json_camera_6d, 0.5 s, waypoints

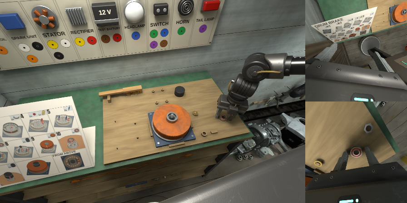R 343 72 715, 0 64 77, 96 23 -19, 52. L -426 -8 183, 9 47 88, 96 18 -20, 110. Base. Head -18 50. Camera 632, 0 -64 -77
{"right": {"position": [0.343, 0.072, 0.715], "rotation": [0.296, -0.736, 0.609, 0.955, 0.228, -0.188], "gripper": 0.052}, "left": {"position": [-0.426, -0.008, 0.183], "rotation": [0.246, -0.867, 0.432, 0.965, 0.176, -0.196], "gripper": 0.110}, "base": [0.000, 0.000, 0.000], "head": [-0.317, 0.879]}

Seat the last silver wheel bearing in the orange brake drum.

{"right": {"position": [0.343, 0.072, 0.715], "rotation": [0.296, -0.736, 0.609, 0.955, 0.229, -0.188], "gripper": 0.000}, "left": {"position": [-0.426, -0.008, 0.183], "rotation": [0.246, -0.867, 0.432, 0.965, 0.176, -0.197], "gripper": 0.110}, "base": [0.000, 0.000, 0.000], "head": [-0.316, 0.879]}
